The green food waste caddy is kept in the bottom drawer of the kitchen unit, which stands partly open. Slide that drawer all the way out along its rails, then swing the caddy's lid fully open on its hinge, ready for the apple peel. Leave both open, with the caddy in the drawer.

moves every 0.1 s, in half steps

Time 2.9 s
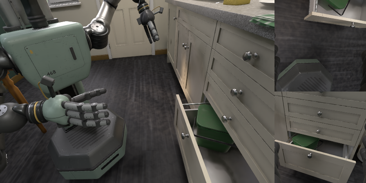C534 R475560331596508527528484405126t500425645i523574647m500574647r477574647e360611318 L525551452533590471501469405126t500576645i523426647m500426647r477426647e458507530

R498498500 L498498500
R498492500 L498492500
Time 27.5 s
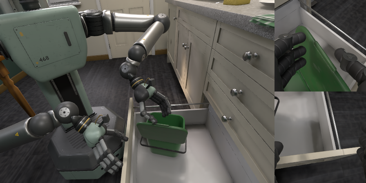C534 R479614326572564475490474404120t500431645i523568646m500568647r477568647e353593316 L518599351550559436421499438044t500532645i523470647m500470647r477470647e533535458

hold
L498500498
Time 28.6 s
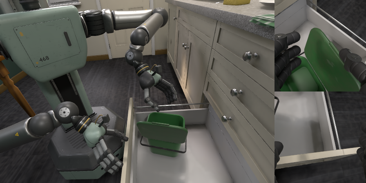C534 R479614326572564475490474404120t500431645i523568646m500568647r477568647e353593316 L526589363546565440421499439063t500541645i523460647m500460647r477460647e531528471

L541478559514500510500i500496500
L526486537509500507500m500498500
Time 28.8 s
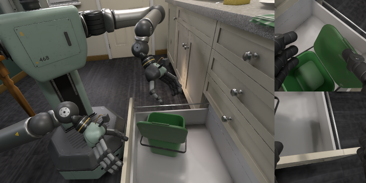C534 R479614327572564475490474404120t500431645i523568646m500568647r477568647e353593316 L530587370543570443421499439070t500545645i523457647m500457647r477457647e529525479

L513492518
hold
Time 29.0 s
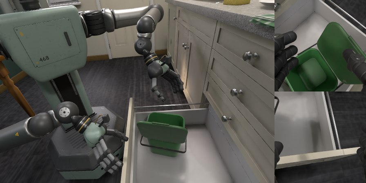C534 R479614326572564475490474404120t500431645i523568646m500568647r477568647e353593316 L532586372542572445421500439071t500545645i523456647m500456647r477457647e528525482

hold
hold
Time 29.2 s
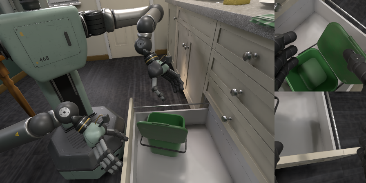C534 R479615326572564475490474404120t500431645i523568646m500568647r477568647e353593316 L532586372542572445421500439072t500545645i523456647m500456647r477457647e528525482

hold
hold
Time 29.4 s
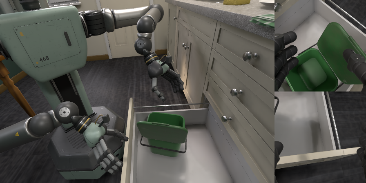C534 R479614326572564475490474404120t500431645i523568646m500568647r477568647e353593316 L532586372542572445421500439072t500545645i523456647m500456647r477457647e528525482

hold
hold
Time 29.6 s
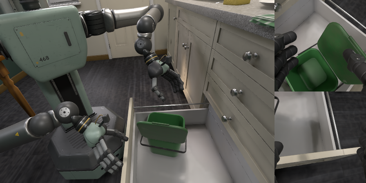C534 R479614327572564475490474404120t500431645i523568646m500568647r477568647e353593316 L532586372542572445421500439072t500545645i523456647m500456647r477457647e528525482

hold
hold
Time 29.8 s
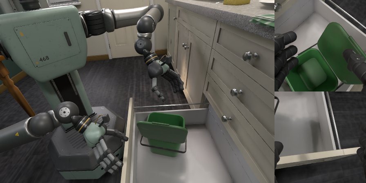C534 R479614327572564475490474404120t500431645i523568646m500568647r477568647e353593316 L532586372542572445421500439072t500545645i523456647m500456647r477457647e528525482

done
